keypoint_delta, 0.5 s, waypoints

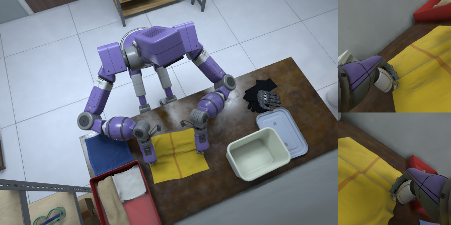R -89 1186 186, 1 100 -3, 24 -3 -97, 0, tips 16 42 122, 23 56 124, 6 56 124, -10 43 55. L 153 1186 241, 0 100 -3, -25 3 97, 1, tips 17 -41 122, 23 -57 124, 7 -58 123, -10 -43 56. Base. Camera 1200, 0 94 35, 100 0 0

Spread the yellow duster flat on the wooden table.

R500501502498499502498500502t500497501i500501500m500501500r500498506 L500502502499500506501500497t499504502i500498501m499498501r500501505 B500500500
